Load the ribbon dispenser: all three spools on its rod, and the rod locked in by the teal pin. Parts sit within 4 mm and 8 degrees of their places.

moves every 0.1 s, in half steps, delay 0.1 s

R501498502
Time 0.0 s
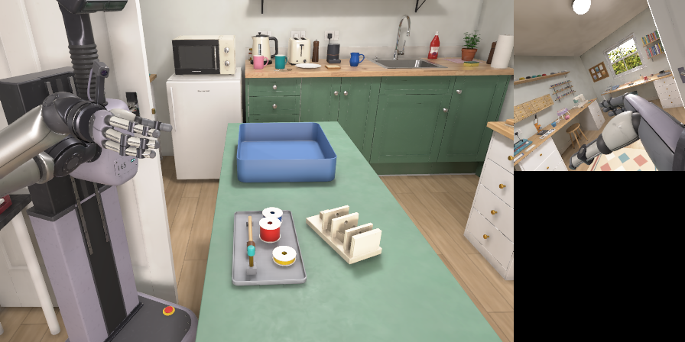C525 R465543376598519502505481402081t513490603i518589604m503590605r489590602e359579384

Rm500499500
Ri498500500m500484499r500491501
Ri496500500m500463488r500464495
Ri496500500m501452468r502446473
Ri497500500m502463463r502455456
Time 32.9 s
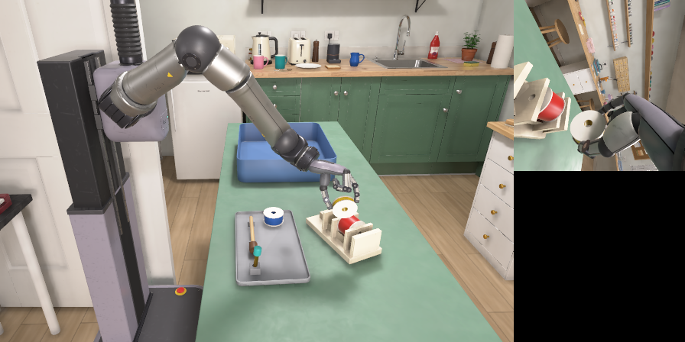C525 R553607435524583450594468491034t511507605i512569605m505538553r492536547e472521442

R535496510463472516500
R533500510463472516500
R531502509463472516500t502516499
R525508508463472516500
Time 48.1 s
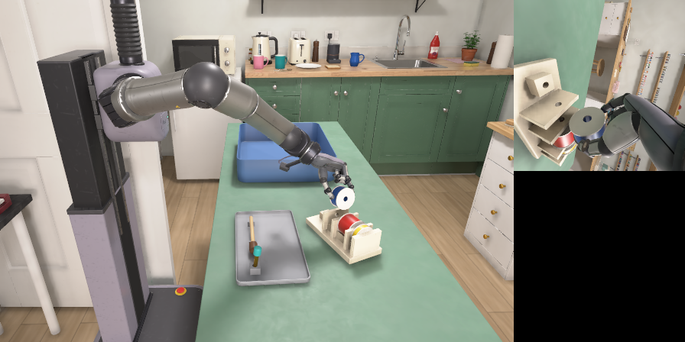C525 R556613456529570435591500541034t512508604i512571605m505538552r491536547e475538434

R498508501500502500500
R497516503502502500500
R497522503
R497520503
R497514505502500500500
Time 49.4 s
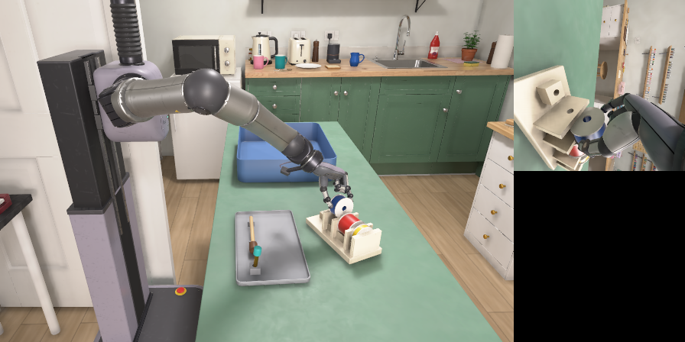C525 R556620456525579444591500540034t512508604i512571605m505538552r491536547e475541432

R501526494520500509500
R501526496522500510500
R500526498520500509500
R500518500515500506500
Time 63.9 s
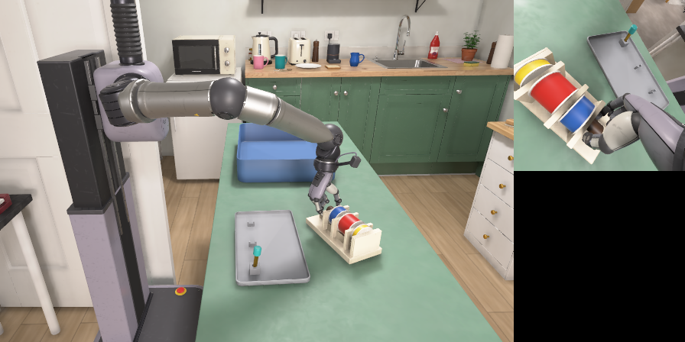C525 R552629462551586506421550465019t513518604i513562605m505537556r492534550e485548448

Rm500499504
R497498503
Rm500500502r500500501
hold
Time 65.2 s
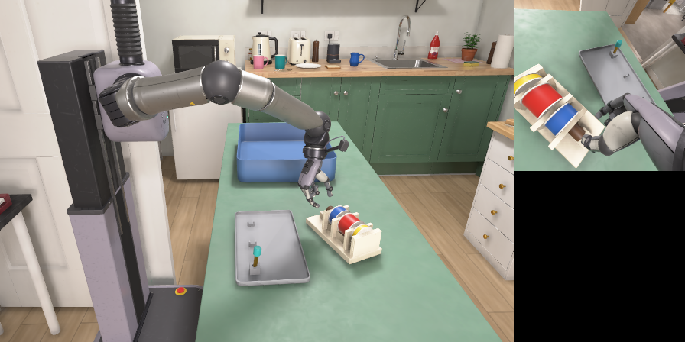C525 R545621462552586500422547459021t512516604i513562605m505537562r492534555e482539446

R401462449461490501500t501507499i501493499m500500499
R397470440460490503500t500499500i500502500m499500500
R397478434460490503500
R396484429460492503500m500500501
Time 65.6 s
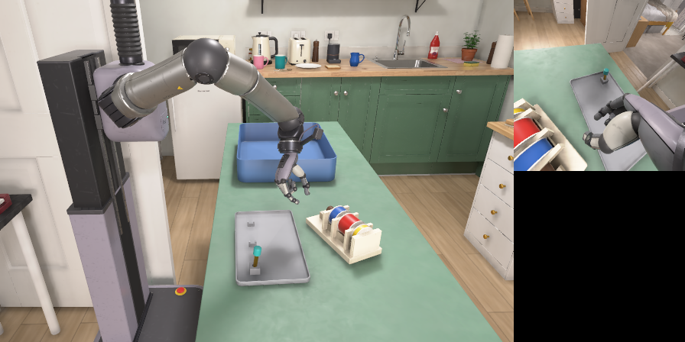C525 R529614454552584484425536444014t513520604i513558605m505537562r492534555e475527441

R398490428460492503500t500498501i499502500
R401496425460492503500
R406504422460492505500
R414512422458492504500
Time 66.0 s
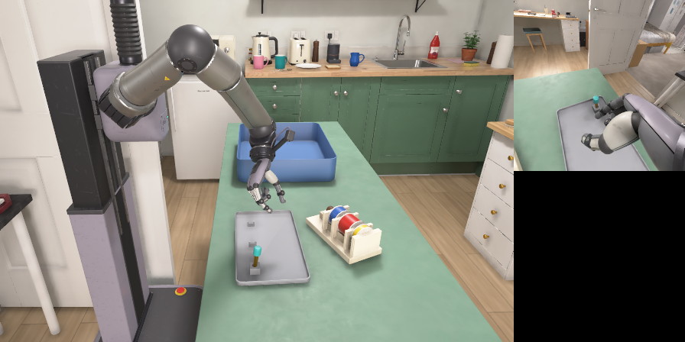C525 R510612439553578466429519432020t513517605i513562605m505537563r492534555e469521437

R429524427460492505500
R446530435462492503500
R465536448468494503500
R480536462477496503500
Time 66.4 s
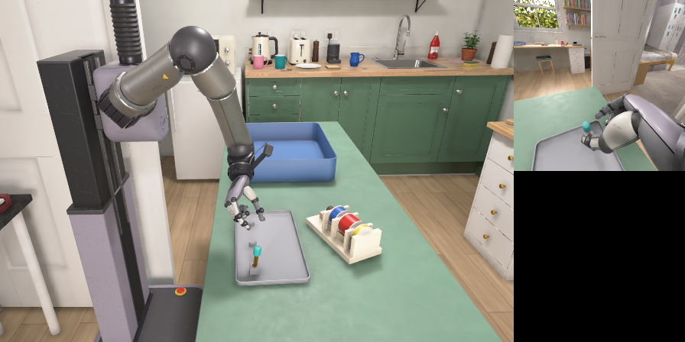C525 R498616426553569452432501427020t513517605i512562605m505537563r492534555e470522438

R494528476485498503500
R499520487
R501510496496500501500
R500504500
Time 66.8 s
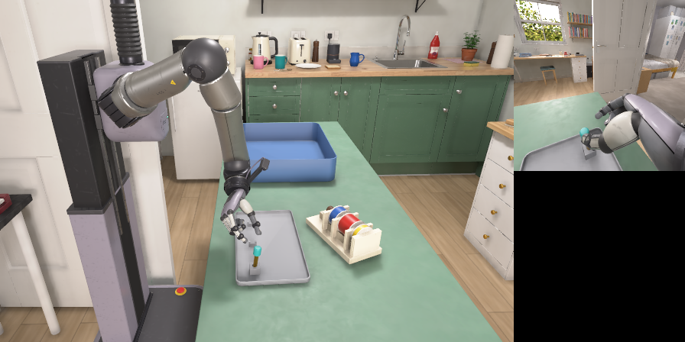C525 R497621421553566447433494426020t513517605i512562605m505537563r492534555e475527440

hold
hold
R500504498
R503510497
R508520494
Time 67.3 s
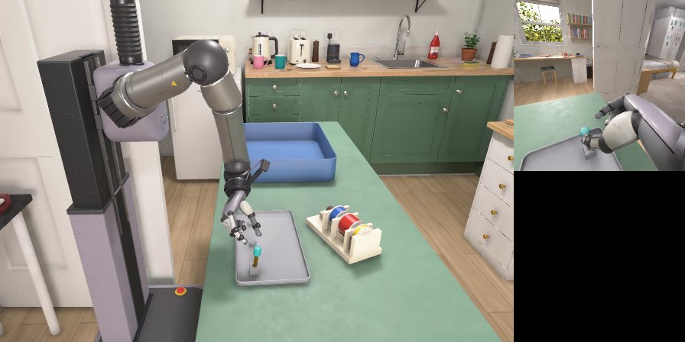C525 R497621421553565446433493426020t513517605i512562605m505537563r492534555e475528441

R511526490
R511530490
R511526490t500505500i500496500
R508520494t500506500
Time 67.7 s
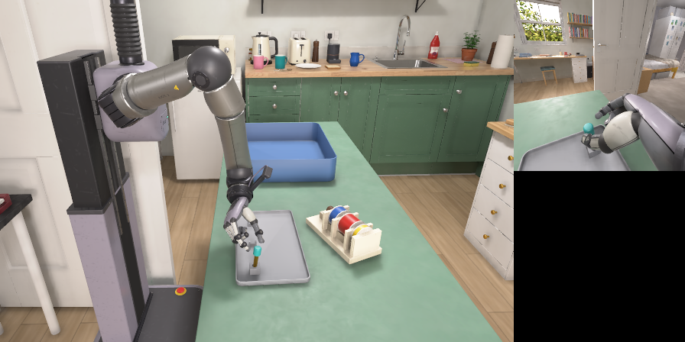C525 R499625419553565446433493426020t513517605i512562605m505537563r492534555e477532441

R505512497t500506500i500496500
R502504500500500498500t500505500i500496500
Rt500505500i500496500
Rt500504500i500496500
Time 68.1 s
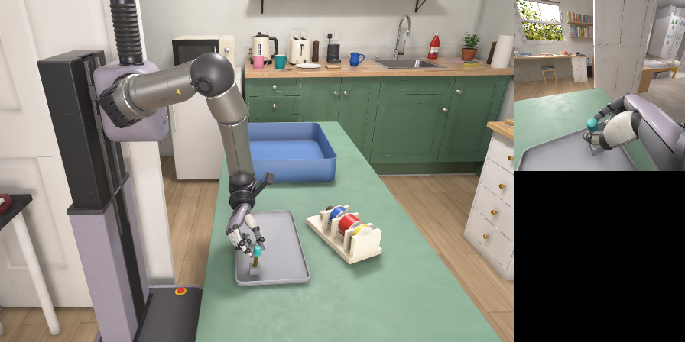C525 R500628418553565446433493426012t513523605i513558605m505537563r492534555e478534441

Rt500505500i500495500
Rt500505500
Rt500502499i500499499
Rt500506498i501495498m500500499
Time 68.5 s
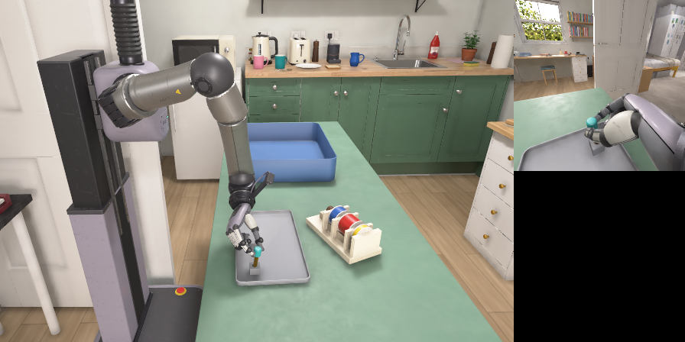C525 R500628418554565446433494426006t513527605i513554606m505537563r492534555e478534441

Rt501510496i502490497m500500497r500500497
Rt501512496i502488497
Rm500500497
R498496501m500500497r500500498
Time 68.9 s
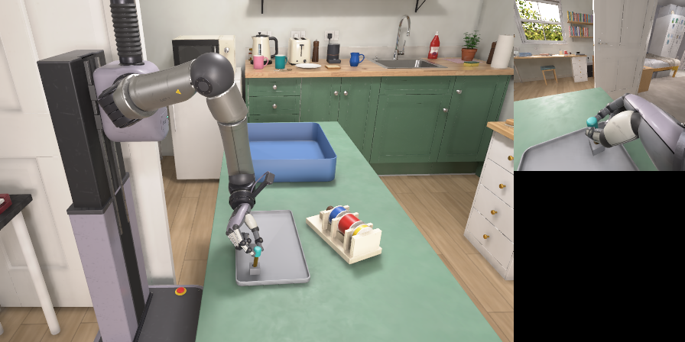C525 R500628418554565446433494426004t513529604i513554605m505537560r492534553e478534441

R498490501r500500498
R500476502m500500497r500500498
R502462507498496500500
R510446517496492499500m500500497r500500498
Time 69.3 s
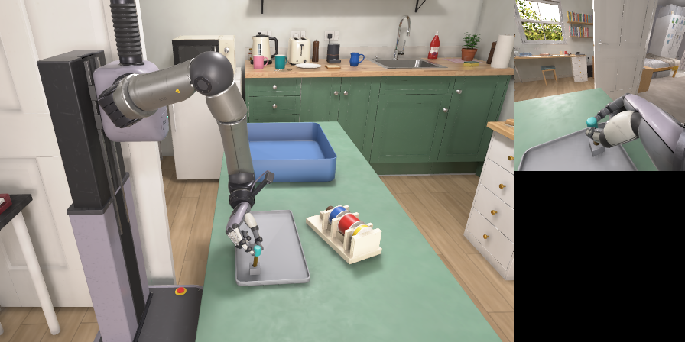C525 R500628418554565446433494426004t513529604i513553605m505537558r492534551e477533440

R521436532495486497500
R537432552491480494500
R551434572489474493500m500501498r500501498
R565444590489472493500
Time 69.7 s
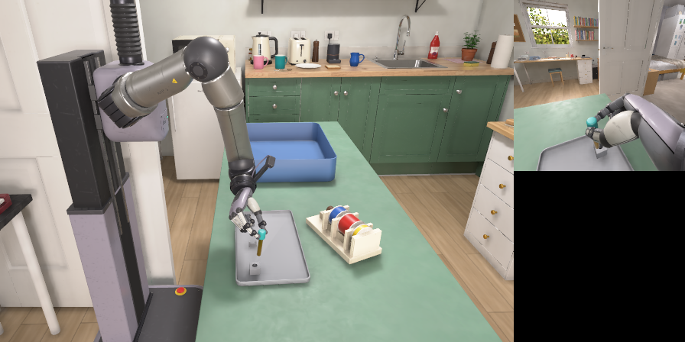C525 R503617423558563449438493421004t513529604i513553605m506537555r492534549e475526443

R573454600489470493500
R577464605489472493500
R581474608489472493500
R583482609489472493500
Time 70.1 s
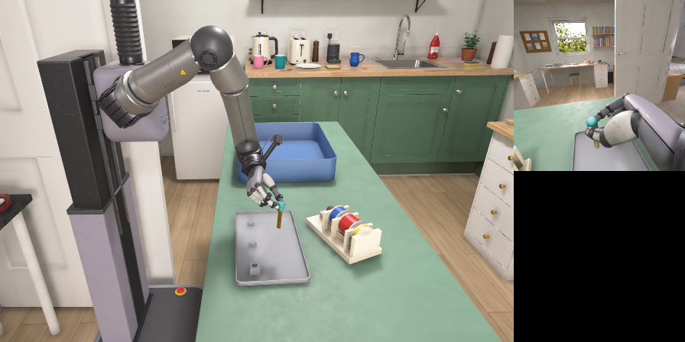C525 R516609439569558456452490413005t513529604i513553605m506538553r492535547e478522453

R583488609489472493500
R582496604488472491500
R581504600488472491500
R575514590487472493500
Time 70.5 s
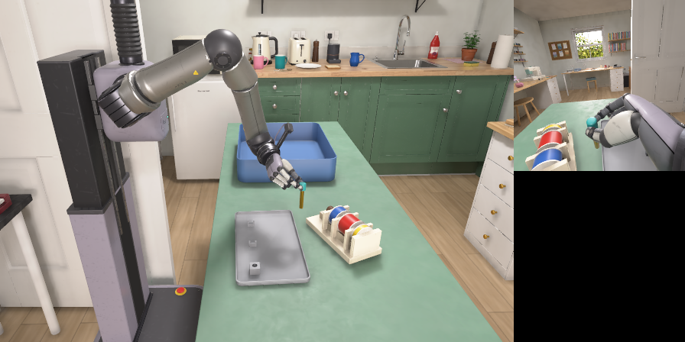C525 R530606457577552464466485407005t513529604i513553605m506538553r492535547e482526466

R566522576489474493500
R552532556491478494500
R537538534493480494500
R525542516493486496500
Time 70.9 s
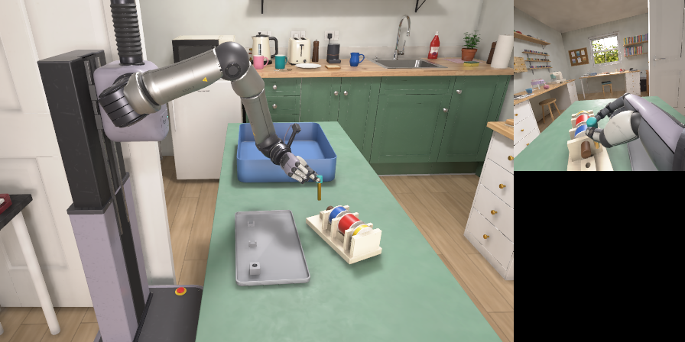C525 R543610471584546472480480404005t513529604i513553605m506538553r492535547e485534477

R514540503497490497500
R507534498
R503522497
R500512498
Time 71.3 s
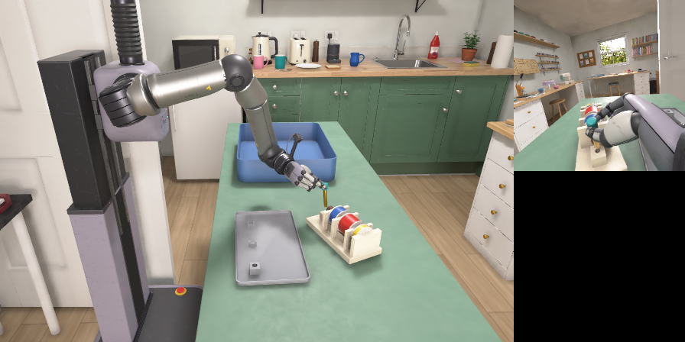C525 R547617473587544477486478404005t513529604i513553605m506538553r492535547e487541480

R498506500
hold
hold
hold
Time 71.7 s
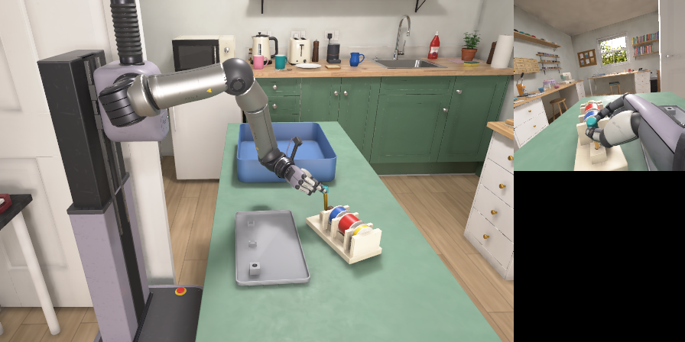C525 R547619472587544477486478403005t513529604i513553605m506538553r492535547e488542480

R499500498496500499500
R501502496495500497500
R501504496495498495500
R501506496495498495500
R499506496
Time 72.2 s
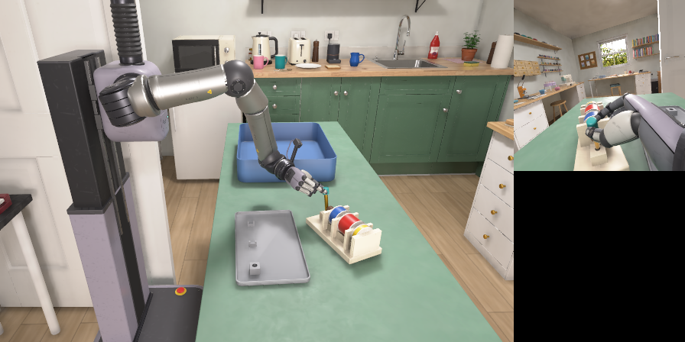C525 R547619472588542477486476404005t513529604i513553605m506538553r492535547e488544480

R498508500t502510497r500501499
R497506505
R493504511
R494502507507500504500
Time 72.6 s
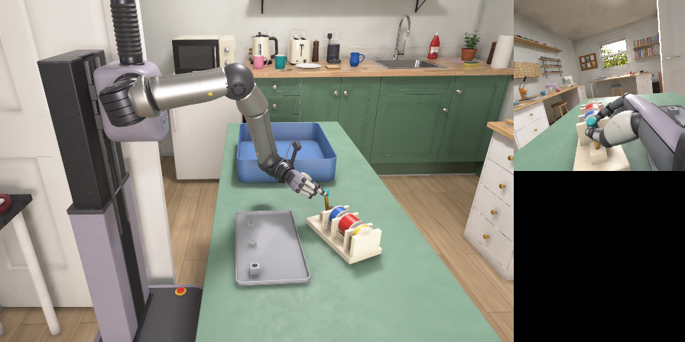C525 R547621472588541477486475404005t513529604i513553605m506538553r492536547e488546481

R498498500513500505500
R502496492518500509500
R505496489520500509500
R505498487520500509500
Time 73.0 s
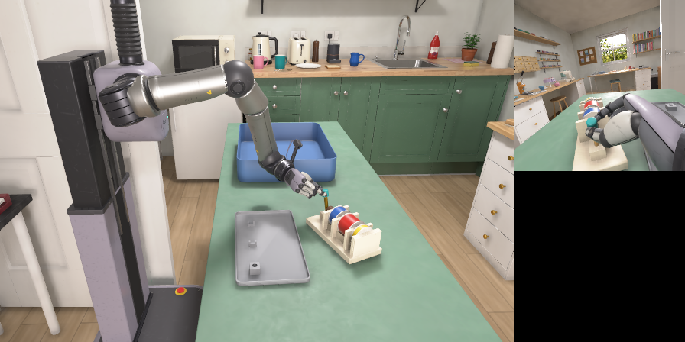C525 R547621472587545480487482403005t513529604i513553605m506538553r492536546e488544479

R505498487520500509500
R506498485518500509500
R505498487518500509500
R502498490513500505500
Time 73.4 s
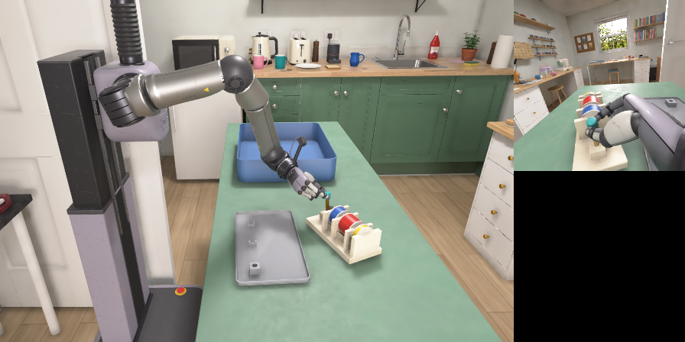C525 R548621469584552485487493401005t513529604i513553605m506538553r492536546e487540473

hold
hold
hold
R500500502
R500502500
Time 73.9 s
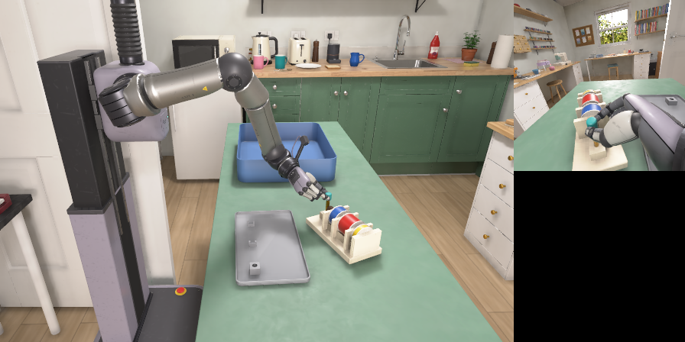C525 R549621468583554488488497401005t513528604i513553605m506538553r492536546e487538470

R500508500
R500512502502500500500
R500512502
R498510501
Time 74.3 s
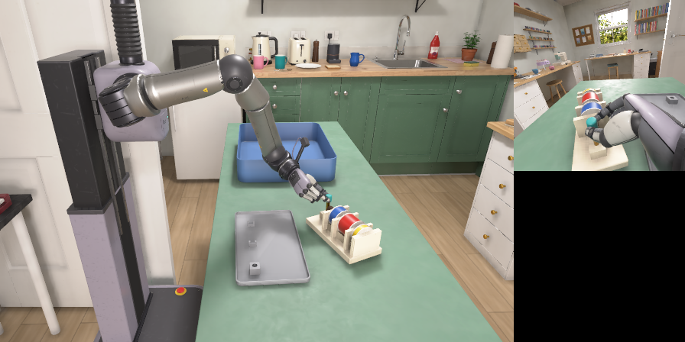C525 R549623468583554488487497401005t513528604i513553605m506538553r492536546e487539470

R498506501
R498504501t502508497i501491497
Rt500503499i500497499
R498502501t500499500i500501500
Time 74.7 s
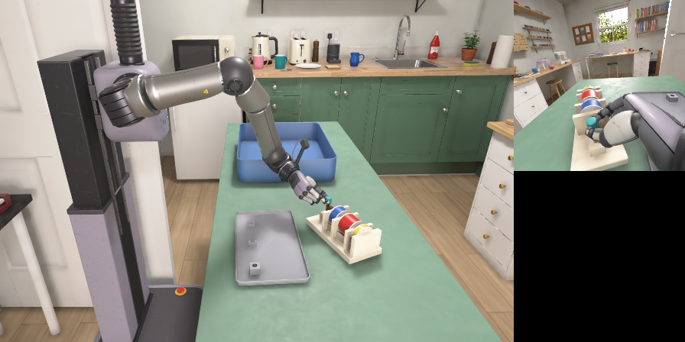C525 R549624468583555488487498401005t513528604i513553605m506538553r492536546e488540470

Rt500498500i500502500
Rt500497500i500503500
Rt500496500i500504500
Rt500491500i500508500m500499504r500499504
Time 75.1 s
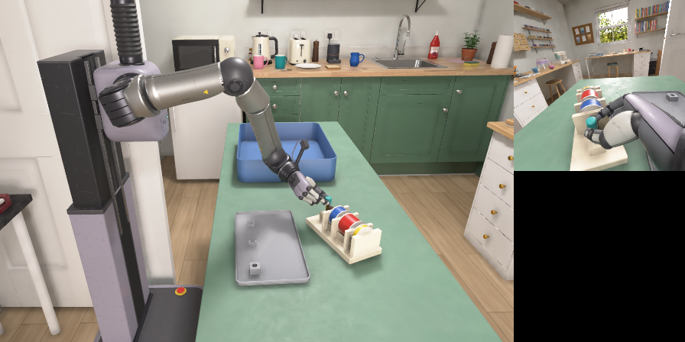C525 R549625468583555488488498401009t513526604i513556605m506538553r492536546e488541470

Ri500505500m500499506
Rm500498506r500499504
Rm500500505r500499505
R498494501m500500504
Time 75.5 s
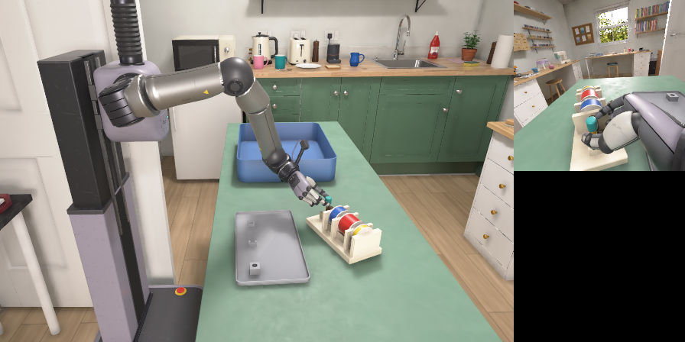C525 R549625468583555488488498401019t513518604i513562605m506536559r492535550e488541470

R493490502r500499504
R487480503
R479468503t500499500i500501500
R468452505t500490500i500509500
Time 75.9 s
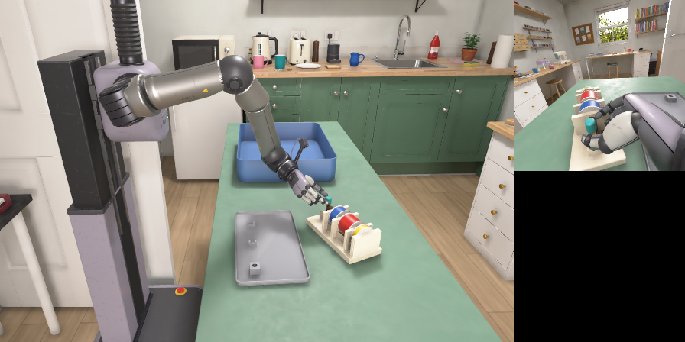C525 R548624468583555488488498401019t513517604i513562605m506536562r492534555e487539470

R458438504t500486500i500514500
R448426504i500512500
R442418502
R442418502
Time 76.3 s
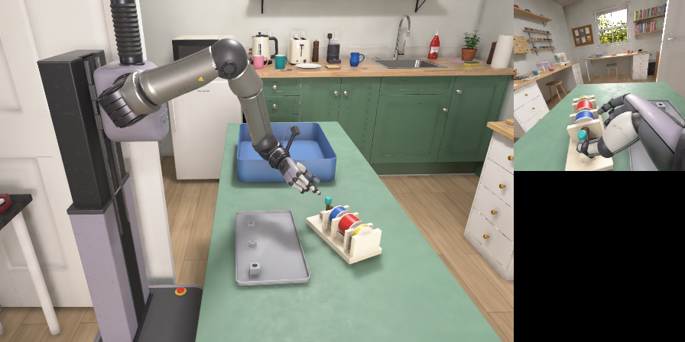C525 R540613469583555489488498401038t513505604i513575605m506536562r492534555e484530468

R448424504
R458438504
R468456503
R481474502
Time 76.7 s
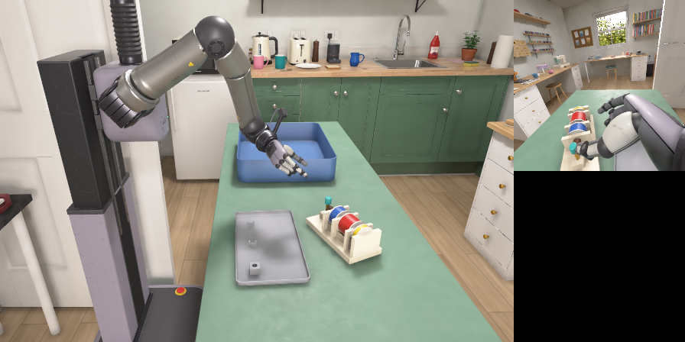C525 R532600469583555489488498401040t513503604i513575605m506536562r492534555e478518465

hold
R498494501
hold
hold
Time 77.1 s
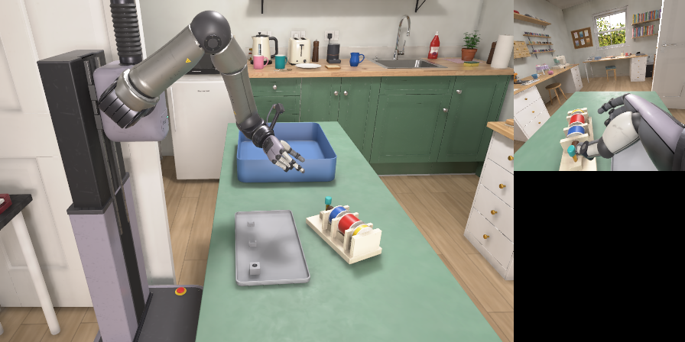C525 R530598469583555488488498401040t513503604i513575605m506536562r492534555e476515464

hold
hold
hold
hold
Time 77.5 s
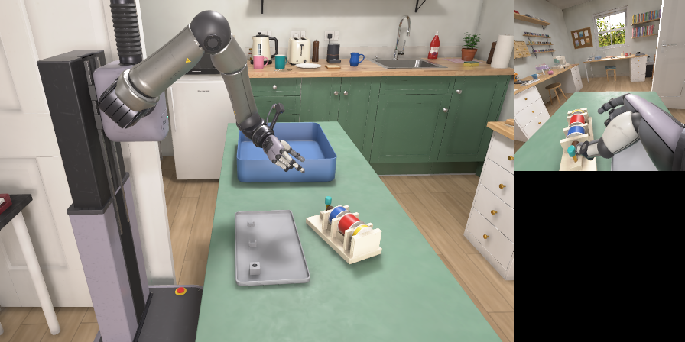C525 R530598469583555488488498401040t513503604i513575605m506536562r492534555e475515464

hold
hold
hold
hold
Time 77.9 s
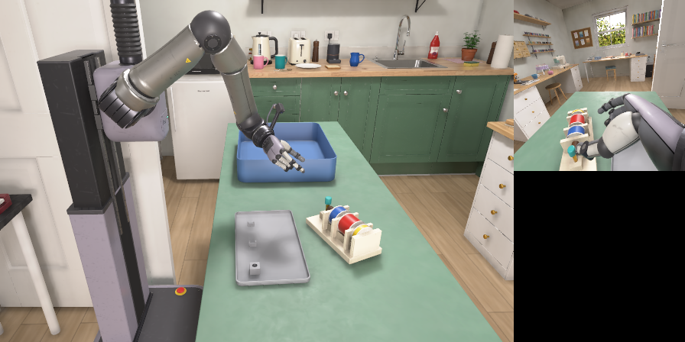C525 R530598469583555488488498401040t513503604i513575605m506536562r492534555e475515464

done
